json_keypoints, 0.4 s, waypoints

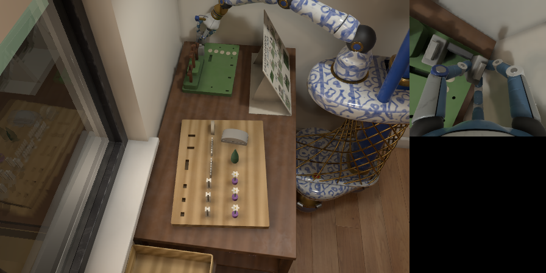R 753 -286 84, 50 -6 -86, -5 -100 4, 27, tips 0 -20 146, 19 12 146, -18 13 145. Base. Camera 482 1279 1299, 11 -60 -79, -99 -13 -4
{"arm": {"points": [692.2, -278.3, 187.9, 753.7, -262.1, 83.4, 751.4, -309.2, 85.4], "thumb": [0.0, -20.2, 145.7], "index": [18.7, 12.4, 146.3], "middle": [-18.2, 12.5, 145.3]}, "base": [0.0, 0.0, 0.000]}

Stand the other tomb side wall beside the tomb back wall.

{"arm": {"points": [692.0, -278.6, 177.7, 753.3, -269.5, 73.7, 751.8, -301.9, 75.1], "thumb": [0.0, -6.2, 138.8], "index": [13.8, 2.7, 142.9], "middle": [-15.1, 4.5, 142.8]}, "base": [0.1, 0.0, 0.000]}
